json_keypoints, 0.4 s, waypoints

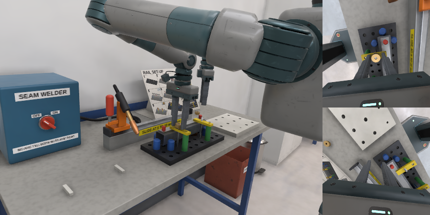R 531 -228 157, 0 0 -100, -70 71 0, 38. L 455 44 118, 0 0 -100, 100 -2 0, 39. Base. Camera -98 726 444, 67 -69 -28, -71 -71 6
{"right": {"points": [531.2, -227.3, 277.1, 551.8, -248.3, 157.1, 510.8, -206.8, 157.0]}, "left": {"points": [455.2, 43.6, 238.4, 484.6, 42.9, 118.4, 425.4, 44.3, 118.5]}, "base": [0.0, 0.0, 0.000]}

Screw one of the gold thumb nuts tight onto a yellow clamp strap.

{"right": {"points": [531.2, -227.3, 277.2, 551.8, -248.3, 157.2, 510.8, -206.8, 157.1]}, "left": {"points": [454.6, 43.8, 241.2, 477.5, 62.2, 121.1, 431.7, 24.5, 121.3]}}
